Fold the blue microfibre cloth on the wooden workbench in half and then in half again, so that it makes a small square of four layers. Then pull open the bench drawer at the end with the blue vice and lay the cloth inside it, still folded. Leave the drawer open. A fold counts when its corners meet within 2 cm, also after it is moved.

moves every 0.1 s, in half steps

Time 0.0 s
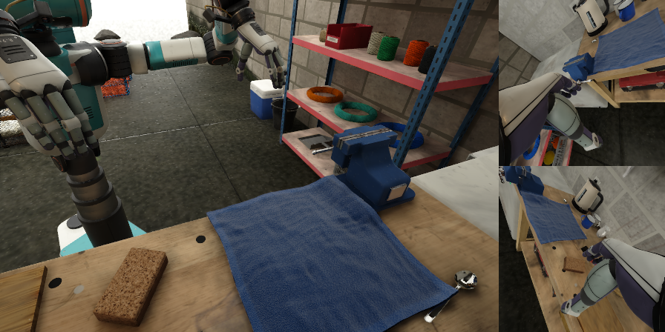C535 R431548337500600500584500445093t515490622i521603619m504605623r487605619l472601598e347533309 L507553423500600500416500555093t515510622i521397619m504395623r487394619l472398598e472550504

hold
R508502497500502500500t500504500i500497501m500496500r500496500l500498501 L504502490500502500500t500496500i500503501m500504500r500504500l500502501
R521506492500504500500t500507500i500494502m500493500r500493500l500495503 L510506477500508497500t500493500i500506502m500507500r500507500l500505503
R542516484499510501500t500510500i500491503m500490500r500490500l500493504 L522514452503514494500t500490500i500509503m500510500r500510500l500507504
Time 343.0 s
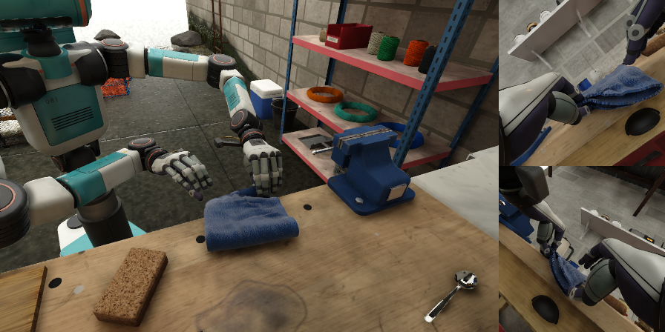C535 R474597364564547439537412471049t515516622i521580623m504580622r488581619l472582606e390586331 L508596362517571431483571569002t521457623i522438623m510441625r487451619l472449606e476566488

R498532520473516479500e506572551 L499500499
R504530517475516477500e502570555 L500500500
R509530516475516477500e500566559
R512534514475516477500e501562562
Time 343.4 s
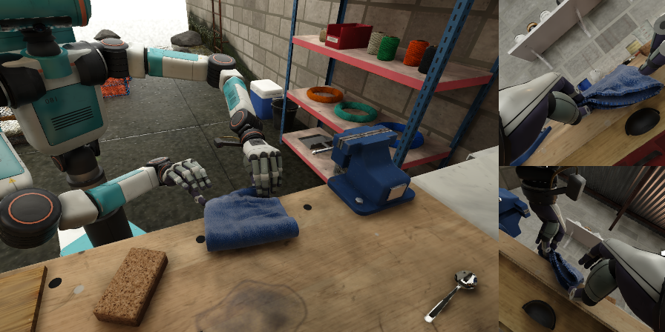C535 R474603367562526426520403484049t515515622i521580623m504580622r488581619l472582606e391601344 L508597362517571431483571569002t521457623i522438623m510441625r487451619l472449606e476566488

R516534512475516477500e502556566 L500500500
R520534510475516477500e505550572
R522534509476516479500e511538577
R520532505476514481500e517526577
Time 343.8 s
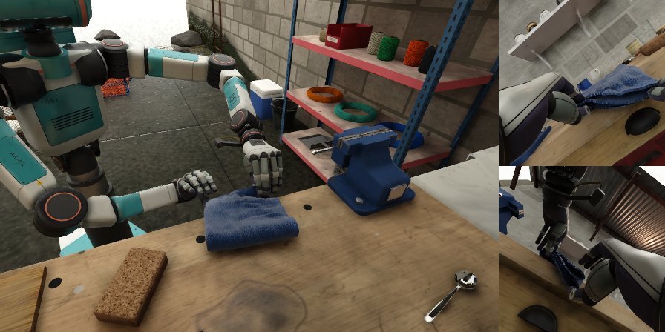C535 R479611370552497415500400504049t515515622i521580623m504580622r488581619l472582606e393612360 L508597362517571431483571569002t521457623i522438623m510441625r487451619l472449606e476566488

R516524503481512485500e515516564
R509516502490508491500e511510548
R504508501496502496500
hold
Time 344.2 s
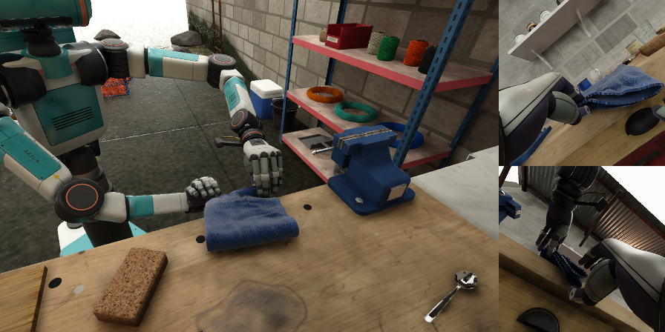C535 R481614370546484413492401514049t515515622i521580623m504580622r488581619l472582606e395614371 L508596362517571431483571569002t521457623i522438623m510441625r487451619l472449606e476566488

hold
hold
L497498500
hold
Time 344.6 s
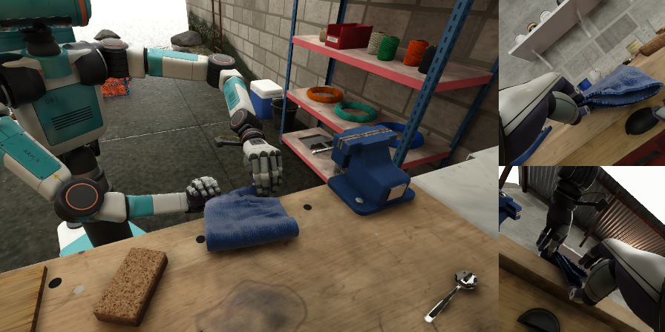C535 R481614371547484413493401514049t515515622i521580623m504580622r488581619l472582606e395614371 L508597362517571431483571569002t521457623i522438623m510441625r487451619l472449606e476566489

R501500496
R500500494
hold
hold
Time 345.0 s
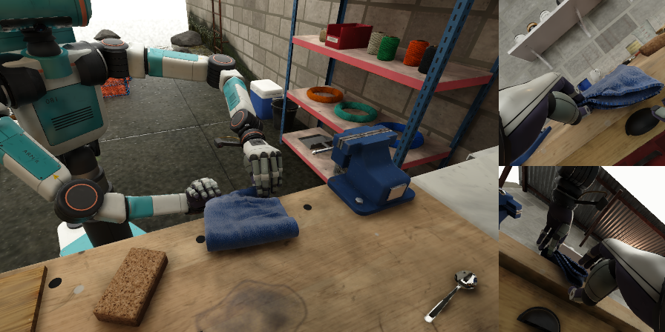C535 R481614370546484413493401514049t515515622i521580623m504580622r488581619l472582606e395614370 L508597362517571431483571569002t521457623i522438623m510441625r487451619l472449606e476566488

hold
R500500503 L500498503
R500506503e493516507 Le503496503
R500516500e486534509 L499496501e506492503
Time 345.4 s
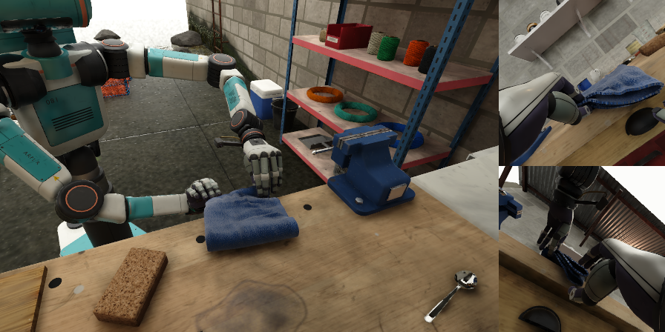C535 R481616370546484413493401514049t515515622i521580623m504580622r488581619l472582606e394616371 L508596362517571431483571569002t521457623i522438623m510441625r487451619l472449606e476566488

R499524499e486544506 Le509492502
R500528500e489548503 Le510492501
R500532500500500500500e490552502 Le510492501
R500534500e490554502 Le510494501
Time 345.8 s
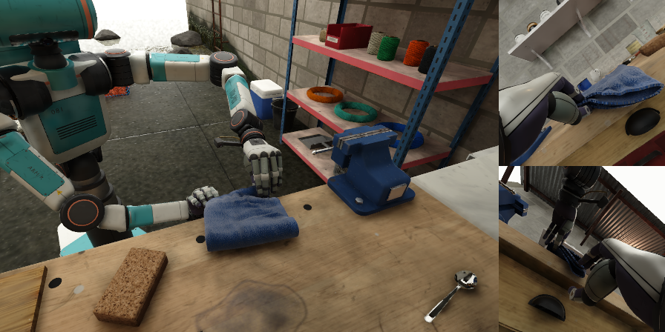C535 R481623370546485413493401514049t515515622i521580623m504580622r488581619l472582606e392626372 L508596362517571431483571569002t521457623i522438623m510441625r487451619l472449606e478564489

R500532500e493550502 L500498500e507494501
R499528501e493544502 Le506496500
R499522501e492538503 Le504500501
R499514499e493528505 L499500499
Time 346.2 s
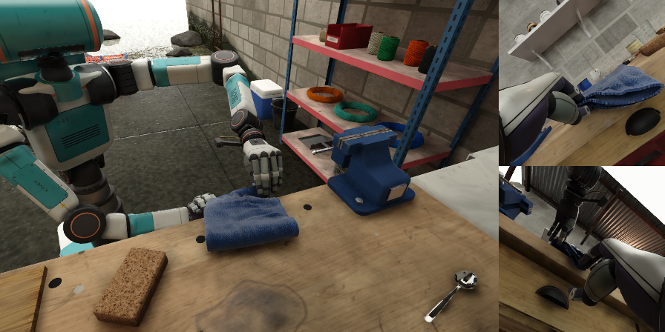C535 R481629370546485413493401514049t515515622i521580623m504580622r488581619l472582606e390637373 L508596362517571431483571569002t521457623i522438623m510441625r487451619l472449606e480563489

R500506500e495516506
R499500501e496508504
L499500501
hold
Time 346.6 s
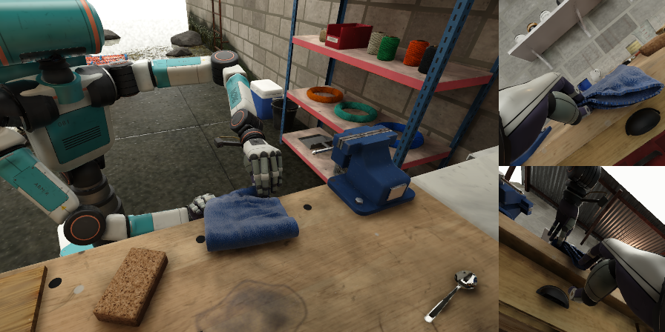C535 R481629370546485413493401514049t515515622i521580623m504580622r488581619l472582606e389639374 L508596362517571431483571569002t521457623i522438623m510441625r487451619l472449606e480563489

hold
hold
L500500500
R500500500
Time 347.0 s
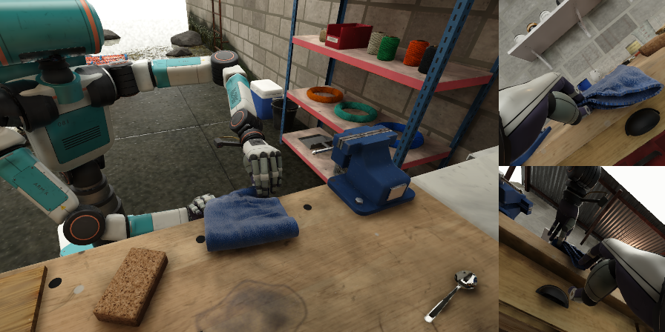C535 R481629370546485413493401514049t515515622i521580623m504580622r488581619l472582606e389639374 L508597362517571431483571569002t521457623i522438623m510441625r487451619l472449606e480563489

R500500500
hold
hold
R504498493 L499500501
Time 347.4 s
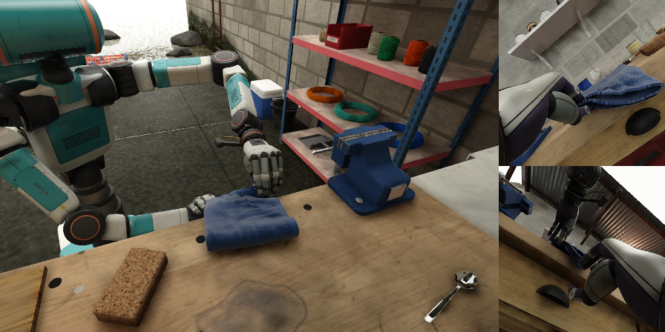C535 R482629370546485413493401514049t515515622i521580623m504580622r488581619l472582606e389639374 L508597362517571431483571569002t521457623i522438623m510441625r487451619l472449606e480563489

R510498480e513486485
R516500458e524474470 L499500499
R525500439e529468464
R529500432e531466469
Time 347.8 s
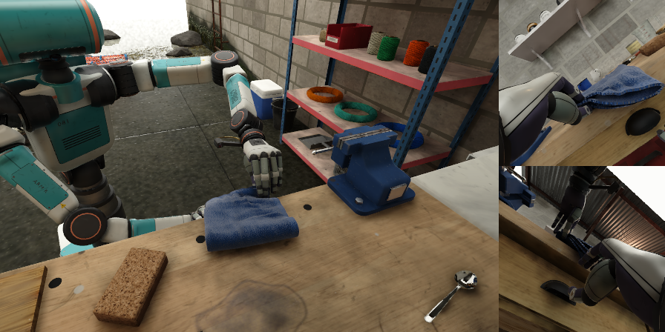C535 R486630359546484413493401514049t515515622i521580623m504580622r488581619l472582606e394634368 L508597362517571431483571569002t521457623i522438623m510441625r487451619l472449606e480563489

R528498436500500500500e524472479
R521498449e517482491
R517500464e511490497
R514498470e510492498
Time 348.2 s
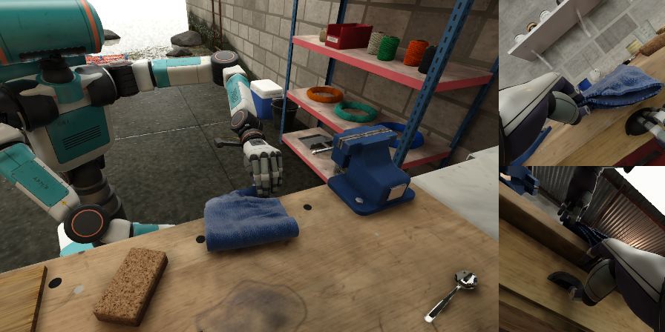C535 R491629349546484413493401514049t515515622i521580623m504580622r488581619l472582606e398629365 L508597362517571431483571569002t521457623i522438623m510441625r487451619l472449606e480563489

R513498471e510492498
R511500473
R509500475
R505498483
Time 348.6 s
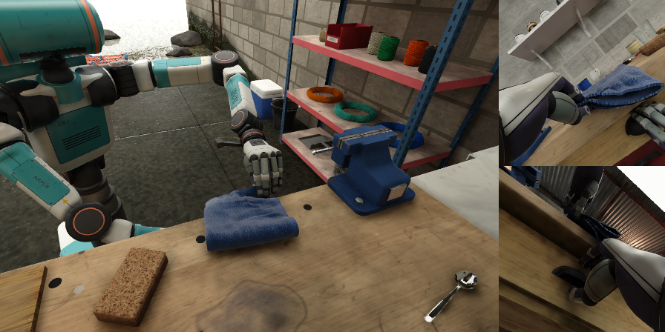C535 R494629343546484413493401514049t515515622i521580623m504580622r488581619l472582606e400627365 L508597362517571431483571569002t521457623i522438623m510441625r487451619l472449606e480563489

hold
R499498499
L500500500
L499500499
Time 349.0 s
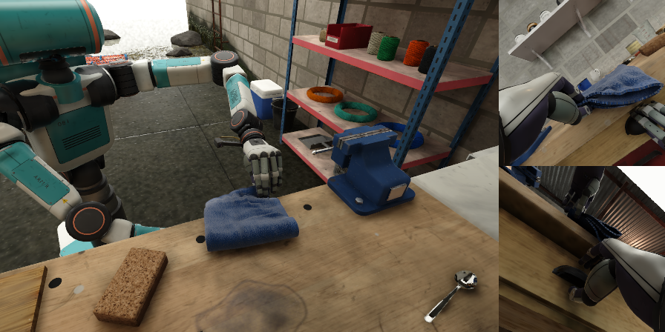C535 R494629343546484413493401514049t515515622i521580623m504580622r488581619l472582606e400627365 L508597362517571431483571569002t521457623i522438623m510441625r487451619l472449606e479563489

hold
L500500497
Rt500502500i500498500m500499500r500498500l500498500
Rt500505500i500495500m500496500r500495500l501495501
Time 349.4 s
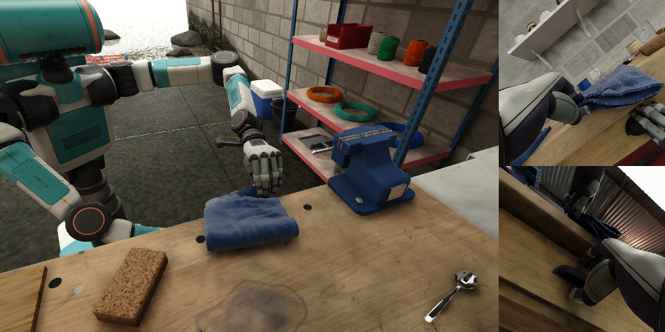C535 R494629343546485413493401514049t515516622i521579623m504580622r488580619l472581607e400627365 L508597362517571431483571569002t521457623i522438623m510441625r487451619l472449606e480563489

Rl500496501
R500498500i500495500m500496500r500495500l500498500 L500500503
Ri500495500m500496500r500495500l500497500
Ri500495500m500496500r500495500l500495501 L499498501
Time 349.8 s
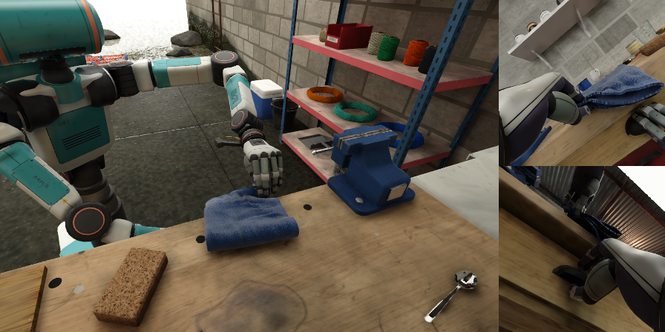C535 R494629342546484413493401514039t515520622i521573623m504575622r488574619l472576607e400627365 L508597362517571431483571569002t521457623i522438623m510441625r487451619l472449606e480564489

Rt500503500i500495500m500496500r500495500
Rt500504500i500500499m500496500r500495500l500494500
R500500500t500504500i500501500m500496500r500495500 L500500500
Rt500504500i500501500m500496500r499500500l500496500
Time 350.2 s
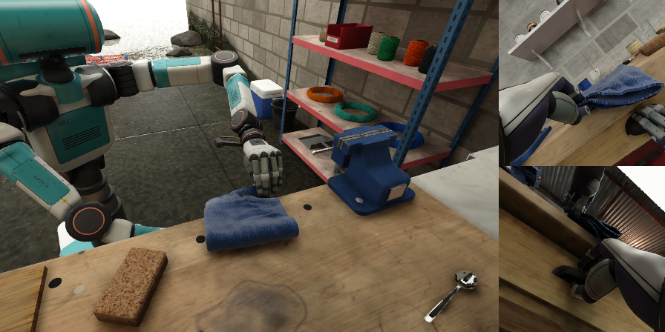C535 R494629343546484413493401514033t515523622i521573623m505570622r488570620l472571608e400627365 L508597362517571431483571569002t521457623i522438623m510441625r487451619l472449606e480563489

Rt500504500i500502500m499496500r500501500l500501500
Rt500505500m499501500
Rt500505500m500501500l501501500
Rt500505500
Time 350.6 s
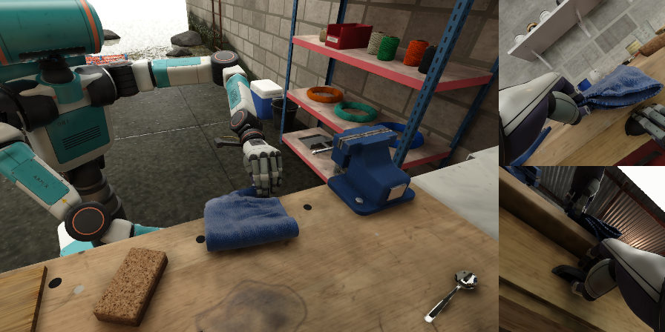C535 R493629342546484413493401514028t516529622i521574623m504570623r488572620l472572608e400627365 L508597362517571431483571569002t521457623i522438623m510441625r487451619l472449606e480563489

R500500500t499504500i500501500 L499500499
R501500501t499504500 L499500501
Rt500504500
Rt500504500i500501500 L501500501
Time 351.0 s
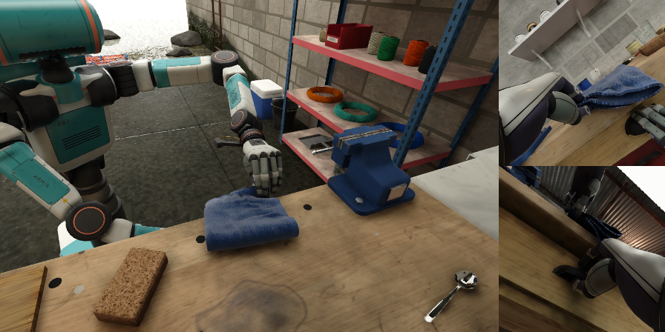C535 R494629342546484413493401514024t515533622i521575623m504571623r488572620l472573608e400627365 L508597362517571431483571569002t521457623i522438623m510441625r487451619l472449606e480563489

Rt500504500 L500498500
Ri500501500
Rt500503500i500501500
Rt501505497i500497500m500498499r500497499 L499500499
Rt503520490i500488499m500493498r500495499l501498500
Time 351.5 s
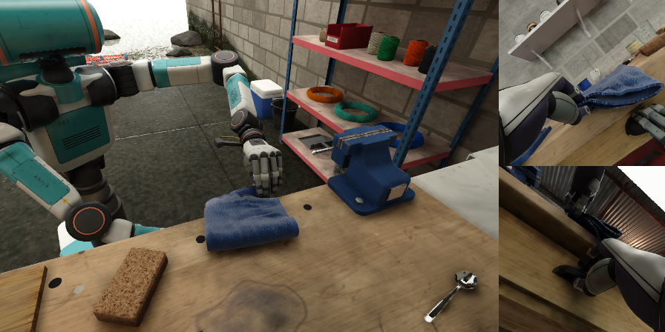C535 R494629342546484413493401514020t515537621i521575623m504570623r488572620l472573608e400627365 L508597362517571431483571569002t521457623i522438623m510441625r487451619l472449606e480563489

Rt505531482i499480497m500489497r500493498l501497500
Rt505532481i499481496m500488496l501496500
Rr500493498l501495500
Rt504529484
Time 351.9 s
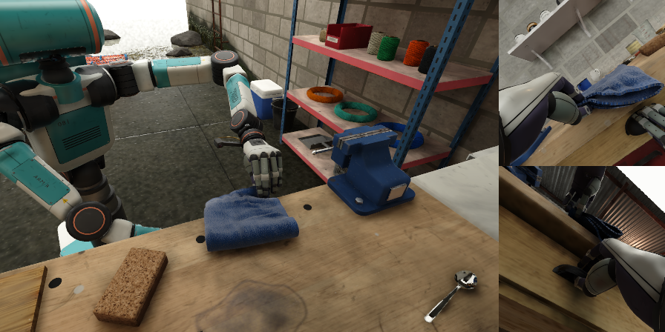C535 R494629342546484413493401515013t516541619i521570623m504567622r487569619l471572608e400627365 L508597362517571431483571569002t521457623i522438623m510441625r487451619l472449606e480563489

Rr501495499
Rt503527485i500483496l502495500
L500498500
R499500507
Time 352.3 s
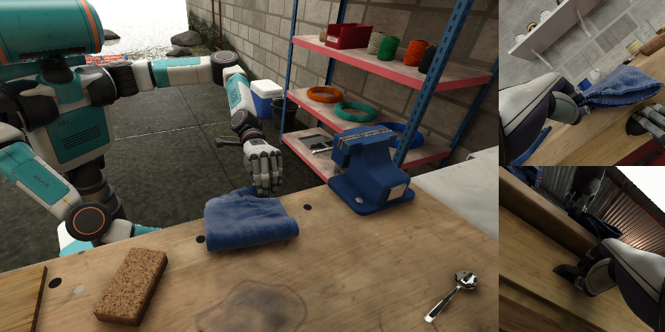C535 R494629342546484413493401515011t516541619i521570622m504566622r488569619l471571608e400627365 L508597362517571431483571569002t521457623i522438623m510441625r487451619l472449606e480563489

R497500506 L499500499
hold
Rr500495499l504496500
hold
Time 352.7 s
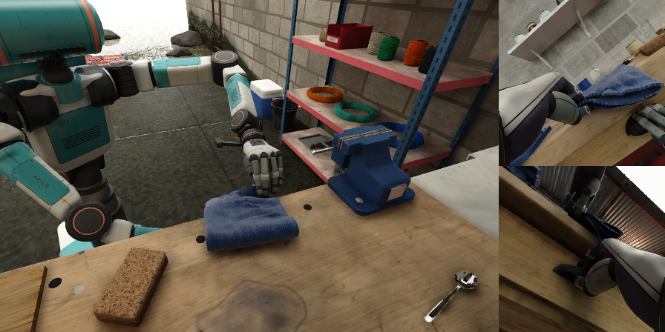C535 R494629342546484413493401515010t516542619i521570622m504566621r488568619l471569608e400627365 L508597362517571431483571569002t521457623i522438623m510441625r487451619l472449606e480563489

hold
Rt502525486l504500500
hold
hold
Rt502525487l504501500
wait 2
R493500523
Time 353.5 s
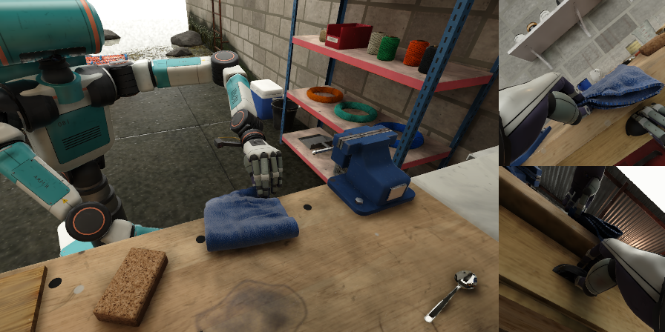C535 R494629341546484413493401515010t516542619i521570622m504565621r488568619l472572608e400627365 L508597361517571431483571569002t521457623i522438623m510441625r487451619l472449606e480563489

R486500539
R479500554501498499500 L499498501
R476502559t501524487m501493498l504499500
R475502561500498500500
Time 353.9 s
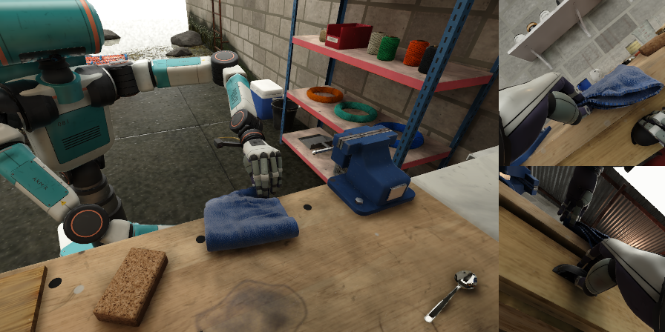C535 R490629350547484413492401515010t516542619i521569622m504565621r488568619l472572608e397630365 L508597361517571431483571569002t521457623i522438623m510441625r487451619l472449606e480563489

R475500564501496501500 L500498503
R473502569
R470502578
R466502585501496499500
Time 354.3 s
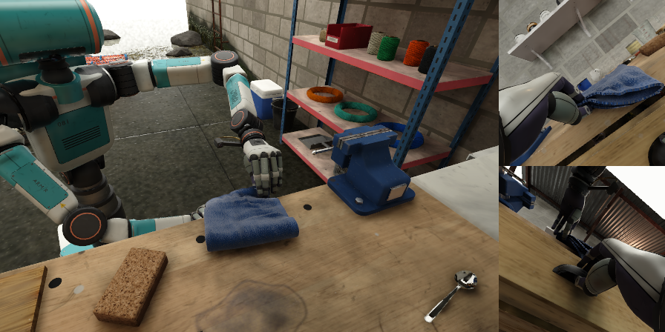C535 R485629364548484414493401514010t515542619i521569622m505565622r488568619l473572608e394633367 L508597362517571431483571569002t521457623i522438623m510441625r487451619l472449606e480563489

R466502588t501523488l503499500
R465502587 L499500499
R465502587500496500500
R464502588
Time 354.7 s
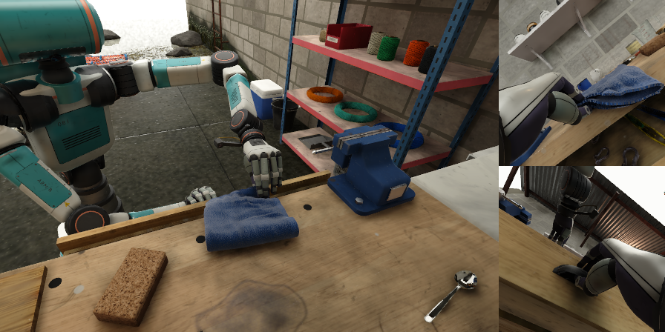C535 R478629381550483415491401514010t515542619i521570622m505565622r488568619l473573608e392637373 L508597361517571431483571569002t521457623i522438623m510441625r487451619l472449606e480563489

R464502588501496501500
R464502588e483520546
R466502585500496500500t502522489i499483496l502498500e484518550
R474502568 L500498500
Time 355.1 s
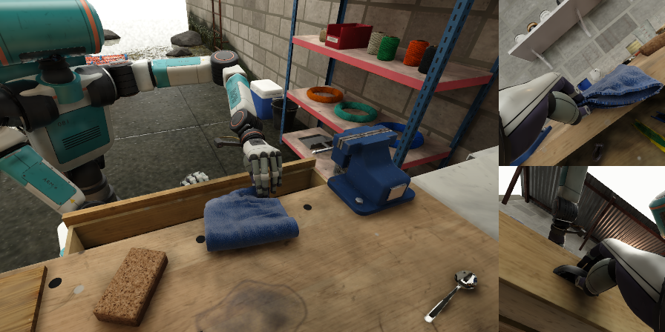C535 R471629399551483416491401514010t515542619i521570622m505565622r488568619l473574608e389640382 L508597362517571431483571569002t521457623i522438623m510441625r487451619l472449606e480563489

R481502548
R490502526501498501500 L500500500
Ri500482495l502496500
hold
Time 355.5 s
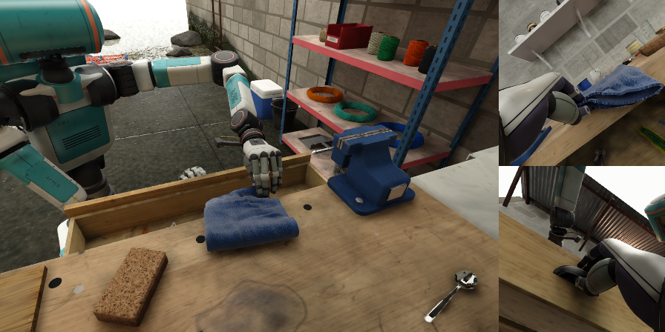C535 R469629404552484416492401513010t514541619i520569622m505565622r488568619l473573608e388641385 L508597362517571431483571569002t521457623i522438623m510441625r487451619l472449606e480563489

Rt506529482i500484496m500492497l500498500
hold
Rl500497500
R495502514e484512521
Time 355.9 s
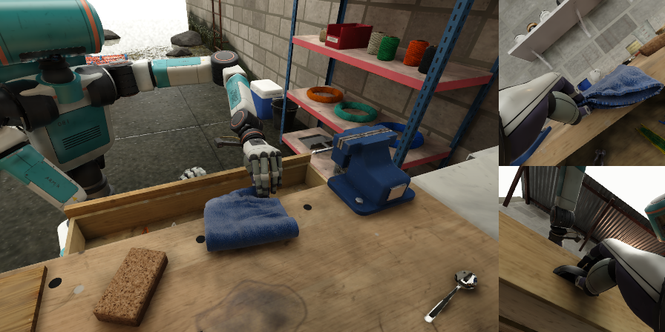C535 R469629403552484416492401514009t515543619i521569622m505565621r488568619l471572608e388641384 L508597362517571431483571569002t521457623i522438623m510441625r487451619l472449606e480563489

Re469520534
Rt505527484i499483496l502496500e464522540
Re464520540
Re467516540 L500500497
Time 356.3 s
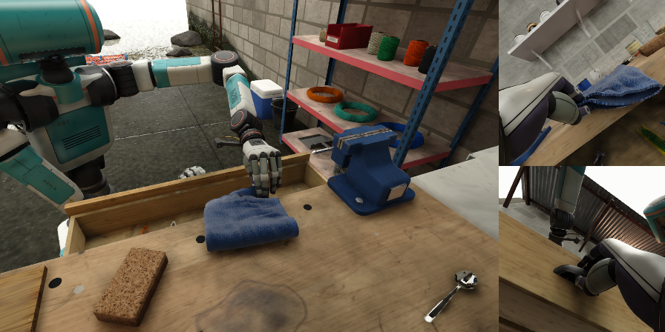C535 R468629404552483416492401514009t515543618i520570622m505565621r488568619l471570608e381645391 L508597362517571431483571569002t521457623i522438623m510441625r487451619l472449606e480563489

Re475510534 L500498500
hold
L501500501
hold
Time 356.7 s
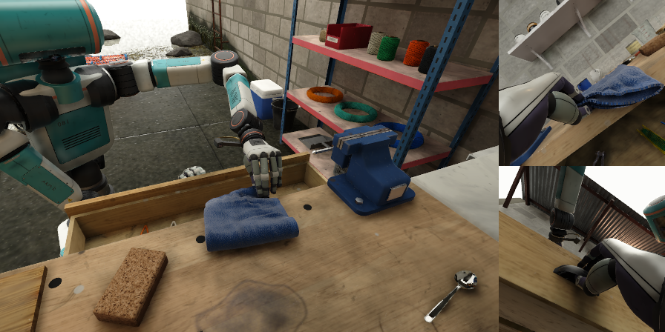C535 R468629404552483416492401514009t515543618i520570622m505565621r488568619l471570608e378646395 L508597362517571431483571569002t521457623i522438623m510441625r487451619l472449606e480563489

hold
hold
R494502516
R487502526503496500500e497500506
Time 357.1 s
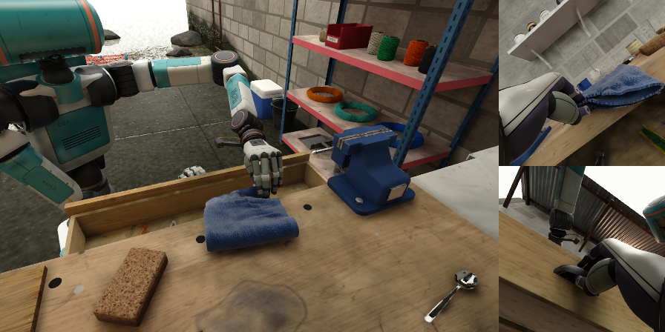C535 R468629405552484416492401514009t515543618i520570622m505565621r488568619l471570608e378647395 L508597362517571431483571569002t521457623i522438623m510441625r487451619l472449606e480563489

R482502541503494500500e501498501
R481502545500494500500e507498501
R482502543500494500500e507496501
R482502541503494500500e509496502
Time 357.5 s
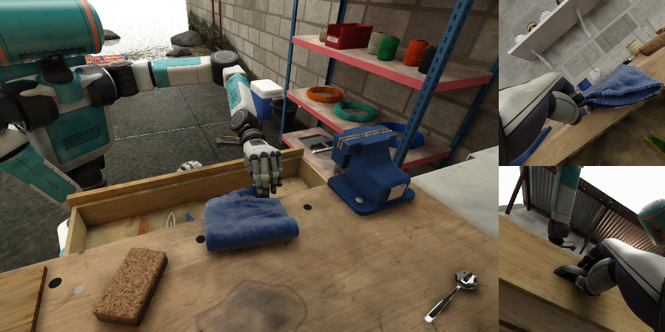C535 R465629414556483419491401514009t515543618i520570622m505565621r488568619l471570608e379646395 L508597362517571431483571569002t521457623i522438623m510441625r487451619l472449606e480563489

R483502536e506496505
R485502532501496501500i500482495l504498500e505498507
R490500520i500483496r500496499l502497500
R491500522500496497500
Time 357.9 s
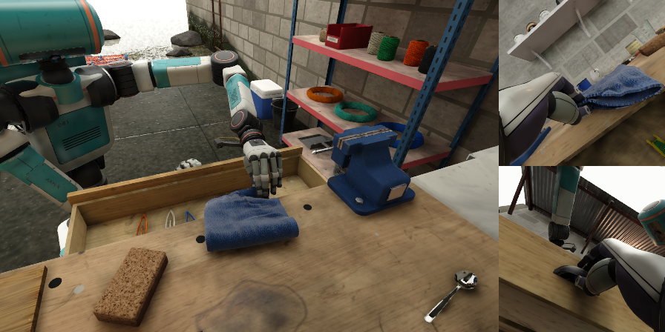C535 R464629415557485419492401513011t515542619i520571622m505566622r488569619l471569608e381645394 L508597361517571431483571569002t521457623i522438623m510441625r487451619l472449606e480563489

R499502507500500500500t505529482i500482496l502499500
L500500503
Rl502498500
Rt505527483l502499500
hold
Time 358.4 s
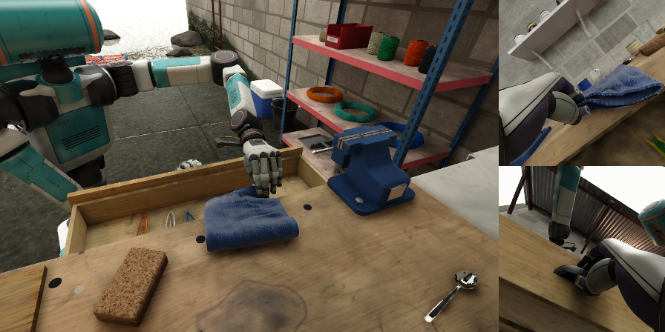C535 R464629415556485419492401513010t515543619i521571623m505566622r488568619l471569608e381645394 L508597362517571431483571569002t521457623i522438623m510441625r487451619l472449606e480563489

R501500501500500500500
Re490504508
R500500503e499500501
hold
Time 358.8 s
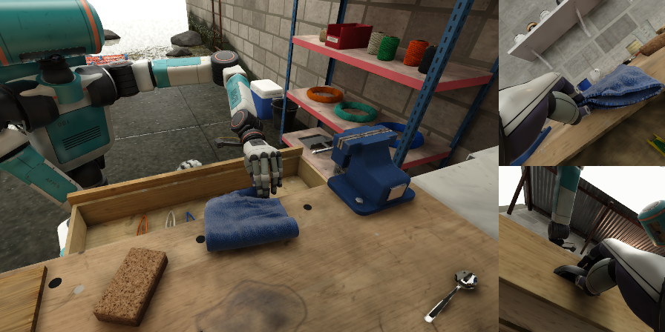C535 R464629414556484419492401514009t515544618i521570623m505565621r488568619l471569608e381645393 L508597361517571431483571569002t521457623i522438623m510441625r487451619l472449606e480563489

L500500503
hold
R497500503 L499500501
R499500504t504526485m500492498r500497500l502500500 L500498500
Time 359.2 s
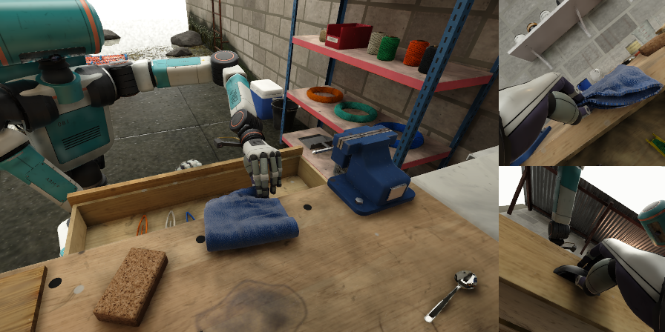C535 R464629414556484419492401514009t516544618i521570623m505565621r488568619l471569608e381645393 L508597362517571431483571569002t521457623i522438623m510441625r487451619l472449606e480563489

hold
Re487506515
hold
hold
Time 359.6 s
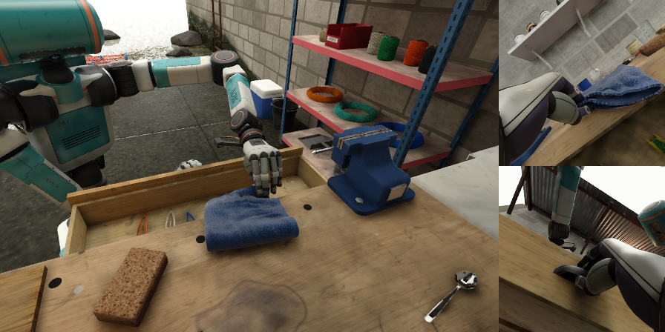C535 R464629414556484419492401514009t515544618i521570623m505565622r488568619l471569608e380646395 L508597362517571431483571569002t521457623i522438623m510441625r487451619l472449606e480563489

hold
Rr500496499l502501500
R500500500
R505500488503500500500
R511500475506500500500e516492479 L500500500
R520502456506502500500m500493498l501502500e520490469
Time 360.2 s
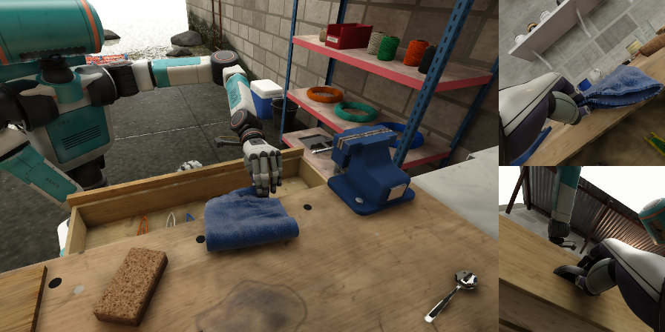C535 R466629412556484418491401513009t515544618i521570622m505565621r488568619l471570608e381645393 L508596362517571431483571569002t521457623i522438623m510441625r487451619l472449606e480563489

R524502446504504501500e514494470
R523502451503504503500e515492471
R518502459503504503500e518488474
R513502471e513492482
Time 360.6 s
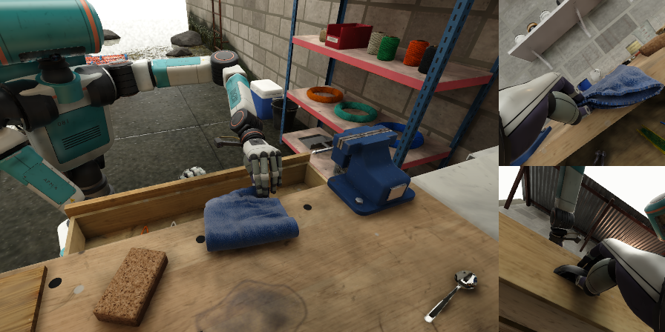C535 R469629403553484417492401514008t515544618i521570622m505565621r487568619l470572608e385643387 L508596362517571431483571569002t521457623i522438623m510441625r487451619l472449606e480563489

R509502481
Rt505525486r501496499l502499500
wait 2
R500502503t502513494i500491498m500496499r500498500l501500500
R498500509t499500500i500501500m499500500r499500500l500501500
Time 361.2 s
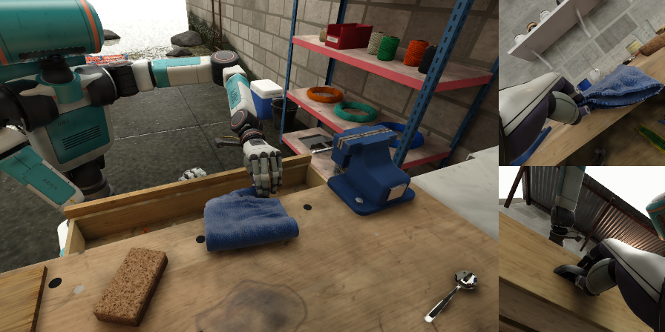C535 R469629402553485417492401513010t515543619i521571622m505566622r488569619l470571608e385643385 L508597362517571431483571569002t521457623i522438623m510441625r487451619l472449606e480563489

R498500511t500499500m500501500r500501500
Rl500502500
Rt501501499i499500500m501500500r500501500
Rt501501499i500501500m500501500r500501500l501502500
